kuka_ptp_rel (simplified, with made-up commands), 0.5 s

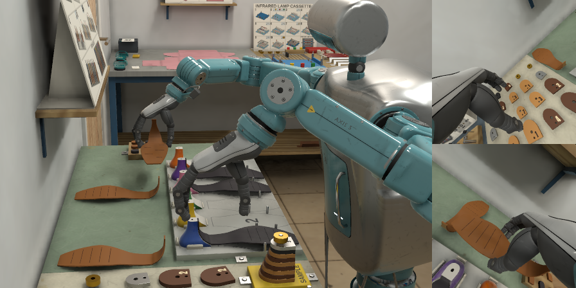R joints 101 65 -79 112 67 -66 53, 586 -280 100, 1 14 -99, 100 0 1, 60, tips 16 9 124, 23 87 125, 7 81 125. L joints 124 82 -81 118 83 -83 37, 497 382 207, 0 0 -100, -100 -1 0, 80, tips 15 1 124, 24 -94 125, 6 -94 125. Torso joints 164. Base. Camera 597 1209 602, -11 -94 -32, -99 12 2

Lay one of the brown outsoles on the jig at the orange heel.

R: PTP_REL {A1 -4.64, A2 15.69, A3 4.70, A4 3.25, A5 36.11, A6 3.87, A7 -59.04}
R: GRIP(44.0)
R: SET_thumb({thumb_x -1.4, thumb_y 1.8, thumb_z 0.0})
R: SET_index({index_x 1.2, index_y -2.1, index_z 0.9})
R: SET_middle({middle_x 0.0, middle_y -1.9, middle_z 0.3})
L: GRIP(80.2)
